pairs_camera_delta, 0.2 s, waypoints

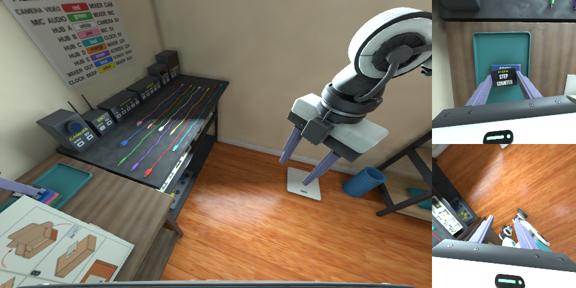R 199 61 357, 0 68 73, 50 64 -59, 60. L -664 158 495, 2 57 82, 98 13 -12, 69. Base. Head 0 47. Camera 1356, 0 -68 -73

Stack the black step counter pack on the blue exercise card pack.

R: position x=+0 y=+0 z=+0 | L: position x=+7 y=+7 z=+12 rotation rx=+0.0 ry=+4.4 rz=+4.8 grip=-9 | base forward=+0 left=+0 turn_left=+0.0 | head pan=-0.1 tilt=-0.2
